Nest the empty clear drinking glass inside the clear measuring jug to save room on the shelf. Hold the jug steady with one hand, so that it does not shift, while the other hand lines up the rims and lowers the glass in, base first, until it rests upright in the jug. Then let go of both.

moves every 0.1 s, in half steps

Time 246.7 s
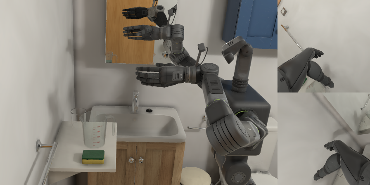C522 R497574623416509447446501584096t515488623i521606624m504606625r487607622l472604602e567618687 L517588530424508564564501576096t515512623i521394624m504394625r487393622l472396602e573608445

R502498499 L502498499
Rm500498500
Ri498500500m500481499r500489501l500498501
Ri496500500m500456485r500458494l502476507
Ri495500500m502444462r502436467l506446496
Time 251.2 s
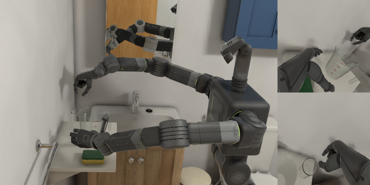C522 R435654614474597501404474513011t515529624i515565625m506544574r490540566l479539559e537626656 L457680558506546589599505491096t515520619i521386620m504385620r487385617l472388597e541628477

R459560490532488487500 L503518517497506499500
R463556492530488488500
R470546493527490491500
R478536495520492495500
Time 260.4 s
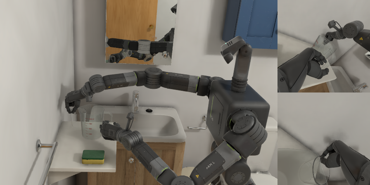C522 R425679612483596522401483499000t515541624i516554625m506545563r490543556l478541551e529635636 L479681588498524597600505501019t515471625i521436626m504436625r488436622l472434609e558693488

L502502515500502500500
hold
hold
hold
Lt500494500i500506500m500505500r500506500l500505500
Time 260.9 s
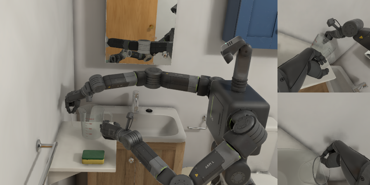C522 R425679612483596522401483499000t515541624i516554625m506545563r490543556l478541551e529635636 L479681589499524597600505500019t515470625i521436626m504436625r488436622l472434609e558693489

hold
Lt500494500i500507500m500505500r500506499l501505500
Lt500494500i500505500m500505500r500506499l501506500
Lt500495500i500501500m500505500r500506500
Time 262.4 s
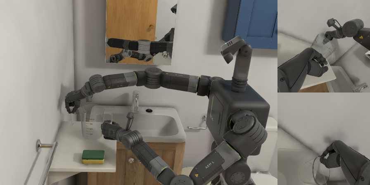C522 R425679612483596522401483499000t515541624i517554625m506545563r490543556l478541551e529635635 L479681589497524597600505501004t515463624i521444626m505443625r487445621l472448609e558693490

L506498499500490500500
L506498499500486500500
L505498497500482500500
L502498496500482500500
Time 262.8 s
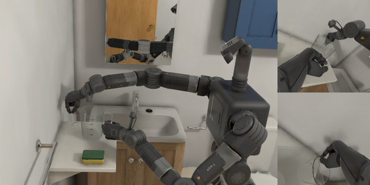C522 R425679612483596522401483499000t515541624i517554625m506545563r490543556l478541551e529635636 L479681589489525596599505510004t516463624i521444626m505443625r487445621l472448609e563699495

L501498495500482500500
L502498496502484499500
L502498496502486499500
L502496496500490500500
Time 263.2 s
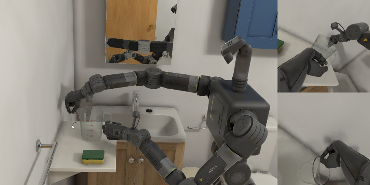C522 R425679612483596522401483499000t515541624i517554625m506545563r490543556l478541551e529635635 L478681588478524595598505521004t515463624i521444626m505443625r487445622l472448609e568704501

L502498496500492500500
hold
hold
hold
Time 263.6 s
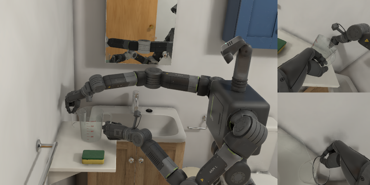C522 R425679612483596522401483499000t515541624i517554625m506545563r490543556l478541551e529635635 L478681588475524594597505525004t515463624i521444626m505443625r487445622l472448609e569705503

R513482499t502519493i503481491m500500501r500500501l500500501
R523466500t504529486i506470484
R526452500t505532483i506468481
R523444500500496500500t504533483r500500499l501500500
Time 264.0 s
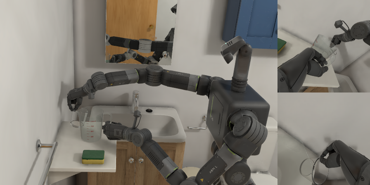C522 R428674612483596522401483499000t515541624i517552625m506545564r490543557l478541552e530632640 L478681588475524594597505525004t516463624i521444626m505443625r487445621l472448609e569705503

R515426498500492500500t506534482m500500499
R508412498500490500500t506534482i506470482l500500499
R504396495502488499500
R507390493501484497500
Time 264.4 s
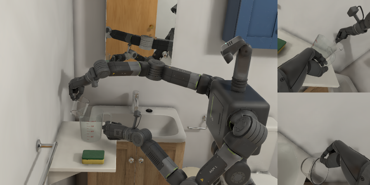C522 R429658612482596521402483493000t515541624i517552625m506545563r490542556l478541551e531625641 L478681588475524594597505525004t516463624i521444626m505443625r487445621l472448609e569705503

R516388483501482497500
R524398471500482500500
R538420451500484500500
R551446438502486499500
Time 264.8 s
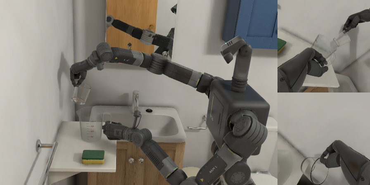C522 R434638606480596519403484480000t515541624i517552625m506545563r490542556l478541551e533616640 L478681588475524594597505525004t516463624i521444626m505443625r487445621l472448609e569705503

R559472428501488497500
R562486425499490498500
R556496431500492500500
R551496441500494500500
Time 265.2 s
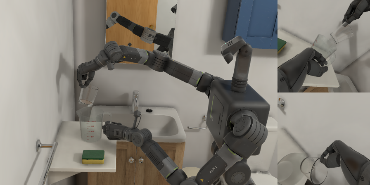C522 R445635592479596518405484473000t515541624i517552625m506545563r490542556l478541551e534613642 L478681588475524594597505525004t516463624i521444626m505443625r487445621l472448609e569705503

R541496452499494498500
R530498465
R516498481
R507496493502498499500
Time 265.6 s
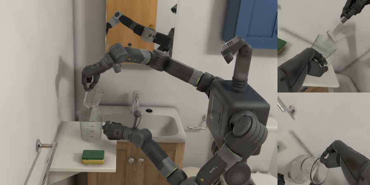C522 R451635584479596517406484471000t515541624i517552625m506545563r490542556l478541551e535612641 L478681588475524594597505525004t516463624i521444626m505443625r487445621l472448609e569705503

hold
hold
hold
R502514496t507535481i506471483r500501500
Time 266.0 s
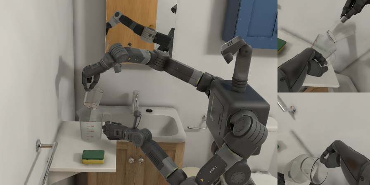C522 R451635585479596517406485470000t515541624i517552625m506545563r490542556l478541551e535612641 L478681588475524594597505525004t516463624i521444626m505443625r487445621l472448609e569705503

R501532495
R500552496 Lt503472488i498517493r501505498
R500558496
R500566496499500505500
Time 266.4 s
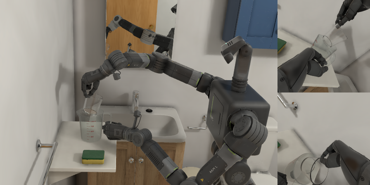C522 R450645584479596517406485470000t515541624i517552625m506545563r490543556l478541551e534617643 L478681588475524594597505525004t515463624i520444626m505443625r488445621l472448609e569705503

R500564496496500509500
R499564498496500512500
R499560498496500512500
R501558497496500512500
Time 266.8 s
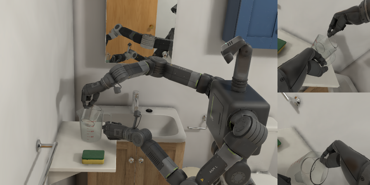C522 R449659583472595514407477470000t515541624i517552625m506545563r490543556l478541551e533624647 L478681588475524594597505525004t515463624i519444626m505443625r488445621l472448609e569705503

R501554497497500511500
R501550497497500511500
R501546497496500509500
R502536499497500507500
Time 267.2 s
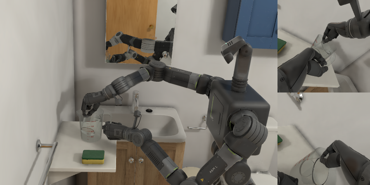C522 R449670583465593512409469471000t515541624i517552625m506545563r490543556l478541551e533631650 L478681588475524594597505525004t515463624i519444626m505443625r488445621l472448609e569705503

R503524498499500505500
R503516498499500505500
R503514498499500505500
R503514501
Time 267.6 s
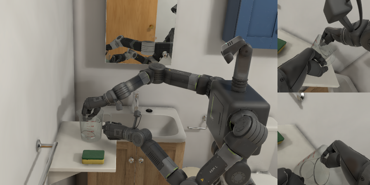C522 R449674583461591511411465471000t514542624i517553625m506545563r490543556l478541551e534634651 L478681588475524594597505525004t515463624i519444626m505443625r488445621l472448609e569705503

R503518501499500503500
R503520501499500503500
R504518500499500503500t509532482
hold
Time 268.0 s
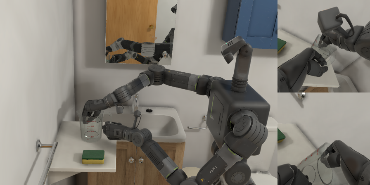C522 R449678583459591510411463472000t514543623i517554625m506545563r490543556l478541551e534636651 L478681588475524594597505525004t515463624i519444626m505443625r488445621l472448609e569705503

hold
R502498499 Lt503473488m499506497r501506497
hold
hold
R502500499t505516493i503483492
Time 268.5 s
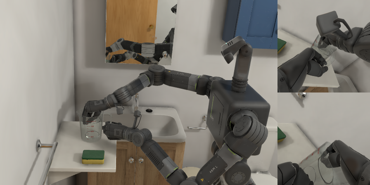C522 R449678583459591510411463472000t514543623i516554625m506545563r490543556l478541551e534636652 L478681588475524594597505525004t515463624i519444626m503443625r488445621l472448609e569705503

Rt500499500i500499500 Lm501505498r500504498
Ri500501500
Rt500499500i500501500
Rt501498500i500501499
Rt501497500i500502499
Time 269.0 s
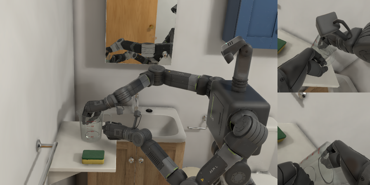C522 R449679583459591510411463472000t513541623i516557626m506545563r490543556l478541551e534637652 L478681588475524594597505525004t515463624i519444626m504443625r487445621l472448609e569705503

Rt501491500i499507499m500498503r500498503l501499503
Rt501491501i498508500m500498505r500499503
Rt501493501i499505500m500499508r500498506l501498506
Ri500501501
